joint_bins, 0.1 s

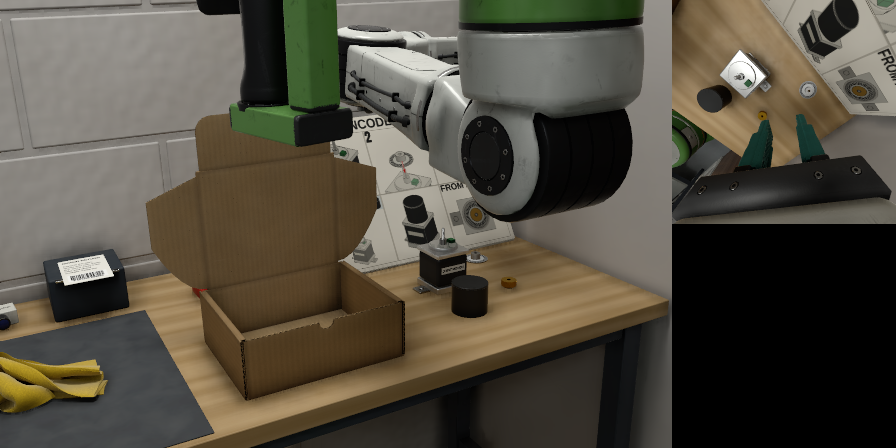R joints 10 97 93 82 83 88 -139, 777 -433 173, 0 1 -100, 73 -69 -1, 35. Torso joints 343. Base. Camera -33 482 489, 77 -56 -31, -60 -80 -4

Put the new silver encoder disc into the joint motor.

134 122 131 114 132 123 133 94 128 128 128 128
